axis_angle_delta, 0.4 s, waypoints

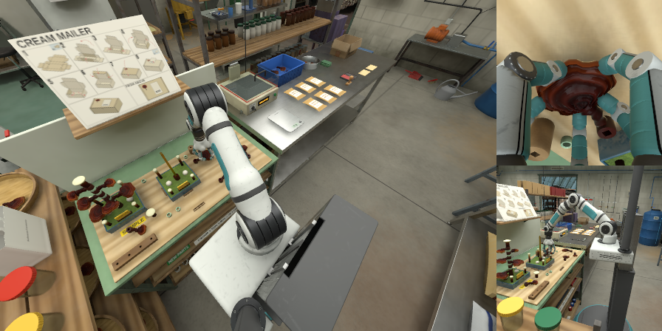R 628 -182 52, 0 -1 -100, 10 99 -1, 49, tips 0 -34 147, 40 -10 147, 17 24 145, -19 27 146, -46 -15 146. Base. Camera -7 131 856, 39 -43 -81, -74 -67 0

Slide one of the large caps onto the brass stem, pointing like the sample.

position: 0.5 3.3 6.1; rotation: 0.00 0.00 -1.00 28.1; gripper: 3.4; thumb: 0.0 1.2 -0.4; index: -1.9 0.3 -0.6; middle: -0.5 -1.0 -0.5; ring: 1.0 -1.4 -0.6; little: 1.3 0.5 -0.3
base: 0.0 0.0 0.0
